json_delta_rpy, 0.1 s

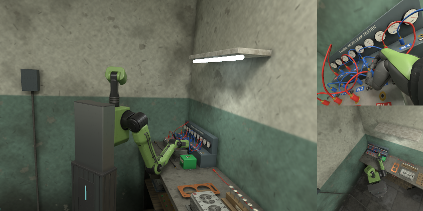R 675 -205 921, 77 52 -36, 56 -83 0, 2, tips 19 34 106, 18 57 108, 7 46 62, -10 43 56. Base. Camera -886 -889 1513, 84 51 -16, 52 -85 5

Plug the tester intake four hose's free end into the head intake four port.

{"arm": {"position": {"x": 1.5, "y": -3.5, "z": -2.6}, "rotation": {"roll": -1.3, "pitch": 1.6, "yaw": 0.0}, "grip": 0.00}}
